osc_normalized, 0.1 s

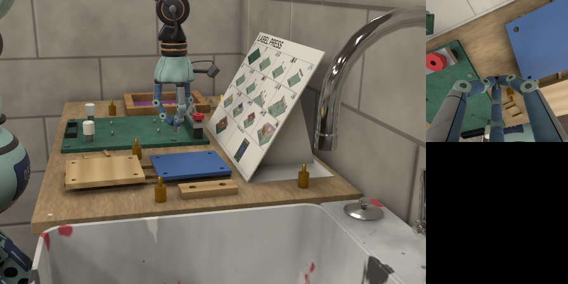R 416 -67 88, 0 -1 -100, -77 -64 1, 7, tips 0 -11 146, 11 5 147, -11 5 147. Base. Camera 266 -1184 391, 20 93 -30, 98 -21 1

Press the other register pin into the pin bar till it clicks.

[0.041, 0.171, 0.017, 0.000, -0.006, 0.030, 1.00, 0.000, 0.000, 0.000, 0.000, 0.000, 0.000, 0.000, 0.000, 0.000, 0.000, 0.000, 0.000]
